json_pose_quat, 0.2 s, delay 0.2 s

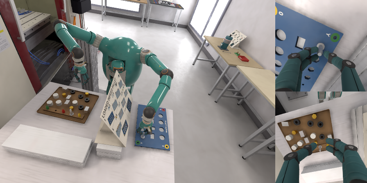R 446 -134 253, -1 -1 -100, 3 100 -1, 24, tips 0 -20 144, 12 20 146, -12 20 146. L 557 420 78, -3 3 -100, 57 -82 -4, 13, tips 0 15 145, 12 -15 146, -12 -14 146. Base. Camera 1138 420 969, -73 -13 -67, -31 94 15
{"right": {"position": [0.446, -0.134, 0.253], "rotation": [0.004, -0.016, -1.000, 0.003], "gripper": 0.024, "thumb": [0.000, -0.020, 0.144], "index": [0.012, 0.020, 0.146], "middle": [-0.012, 0.020, 0.146]}, "left": {"position": [0.557, 0.420, 0.078], "rotation": [0.017, -0.955, -0.297, 0.010], "gripper": 0.013, "thumb": [0.000, 0.015, 0.145], "index": [0.012, -0.015, 0.146], "middle": [-0.012, -0.014, 0.146]}, "base": [0.000, 0.000, 0.000]}

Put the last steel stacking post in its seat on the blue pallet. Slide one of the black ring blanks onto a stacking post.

{"right": {"position": [0.451, -0.137, 0.248], "rotation": [0.001, -0.016, -1.000, 0.004], "gripper": 0.004, "thumb": [0.000, -0.006, 0.140], "index": [0.012, 0.008, 0.143], "middle": [-0.012, 0.008, 0.143]}, "left": {"position": [0.521, 0.398, 0.157], "rotation": [-0.004, -0.947, -0.321, 0.003], "gripper": 0.047, "thumb": [0.000, 0.033, 0.146], "index": [0.012, -0.032, 0.146], "middle": [-0.012, -0.032, 0.147]}}
